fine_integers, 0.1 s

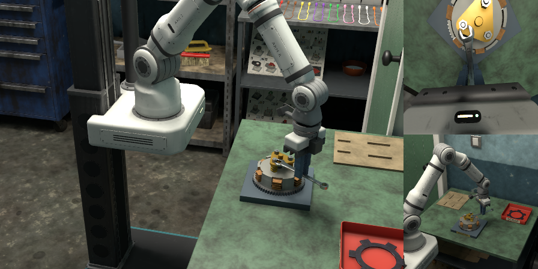R 527 -233 106, 0 1 -100, 57 82 1, 13. Base. Camera 555 -1464 890, -20 85 -49, 97 24 1
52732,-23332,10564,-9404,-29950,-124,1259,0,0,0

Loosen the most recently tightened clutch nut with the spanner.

51752,-23092,10544,-9489,-29897,7,0,-18,0,0
